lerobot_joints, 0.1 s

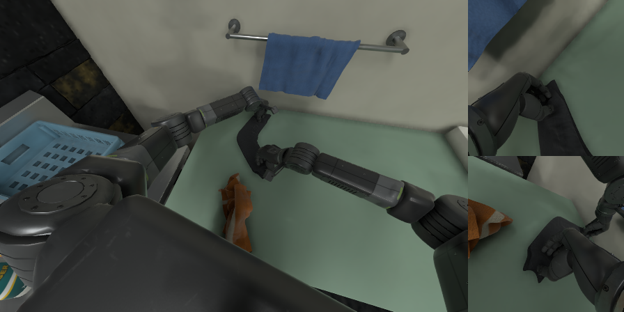R joints 67 22 -92 102 47 -48 30, 413 73 19, 3 4 -100, 50 86 5, 29, tips 15 22 124, 21 67 125, 4 67 125, -12 68 122, -28 70 110. L joints 61 25 -63 62 37 -49 34, 677 179 20, 10 -1 -99, -99 10 -10, 15, tips 15 -32 125, 21 -62 125, 4 -62 125, -13 -62 121, -28 -64 109. Torso joints 299. Base. Head 26 54. Camera 76 32 577, 49 25 -83, 43 -90 -2
{"right_j1.pos": 67.4, "right_j2.pos": 22.0, "right_j3.pos": -91.7, "right_j4.pos": 101.8, "right_j5.pos": 46.5, "right_j6.pos": -48.0, "right_j7.pos": 29.7, "right_grip.pos": 31, "right_thumb_x.pos": 14.6, "right_thumb_y.pos": 22.4, "right_thumb_z.pos": 124.0, "right_index_x.pos": 21.1, "right_index_y.pos": 66.7, "right_index_z.pos": 125.3, "right_middle_x.pos": 3.9, "right_middle_y.pos": 67.1, "right_middle_z.pos": 125.4, "right_ring_x.pos": -12.4, "right_ring_y.pos": 67.7, "right_ring_z.pos": 121.8, "right_little_x.pos": -27.5, "right_little_y.pos": 69.7, "right_little_z.pos": 109.6, "left_j1.pos": 60.8, "left_j2.pos": 25.1, "left_j3.pos": -62.6, "left_j4.pos": 62.2, "left_j5.pos": 37.1, "left_j6.pos": -49.3, "left_j7.pos": 33.6, "left_grip.pos": 15, "left_thumb_x.pos": 14.8, "left_thumb_y.pos": -32.1, "left_thumb_z.pos": 124.5, "left_index_x.pos": 21.0, "left_index_y.pos": -61.8, "left_index_z.pos": 125.3, "left_middle_x.pos": 3.7, "left_middle_y.pos": -61.7, "left_middle_z.pos": 125.2, "left_ring_x.pos": -12.5, "left_ring_y.pos": -62.2, "left_ring_z.pos": 121.4, "left_little_x.pos": -27.7, "left_little_y.pos": -64.1, "left_little_z.pos": 109.0, "t1.pos": 298.8, "forward.pos": 0.0, "left.pos": 0.0, "turn_left.pos": 0.0, "pan.pos": 25.7, "tilt.pos": 54.4}

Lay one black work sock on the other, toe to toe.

{"right_j1.pos": 67.3, "right_j2.pos": 22.5, "right_j3.pos": -91.7, "right_j4.pos": 102.2, "right_j5.pos": 46.4, "right_j6.pos": -47.9, "right_j7.pos": 29.7, "right_grip.pos": 40, "right_thumb_x.pos": 15.5, "right_thumb_y.pos": 18.6, "right_thumb_z.pos": 123.3, "right_index_x.pos": 21.1, "right_index_y.pos": 71.7, "right_index_z.pos": 125.3, "right_middle_x.pos": 3.9, "right_middle_y.pos": 71.4, "right_middle_z.pos": 125.4, "right_ring_x.pos": -12.4, "right_ring_y.pos": 71.9, "right_ring_z.pos": 121.8, "right_little_x.pos": -27.5, "right_little_y.pos": 73.7, "right_little_z.pos": 109.5, "left_j1.pos": 61.1, "left_j2.pos": 24.4, "left_j3.pos": -62.6, "left_j4.pos": 60.7, "left_j5.pos": 37.4, "left_j6.pos": -48.8, "left_j7.pos": 33.0, "left_grip.pos": 27, "left_thumb_x.pos": 14.8, "left_thumb_y.pos": -24.4, "left_thumb_z.pos": 124.5, "left_index_x.pos": 21.1, "left_index_y.pos": -64.1, "left_index_z.pos": 125.0, "left_middle_x.pos": 3.7, "left_middle_y.pos": -64.5, "left_middle_z.pos": 125.2, "left_ring_x.pos": -12.5, "left_ring_y.pos": -64.6, "left_ring_z.pos": 121.4, "left_little_x.pos": -27.6, "left_little_y.pos": -66.8, "left_little_z.pos": 109.0, "t1.pos": 298.8, "forward.pos": -0.1, "left.pos": 0.2, "turn_left.pos": 0.0, "pan.pos": 25.7, "tilt.pos": 54.4}
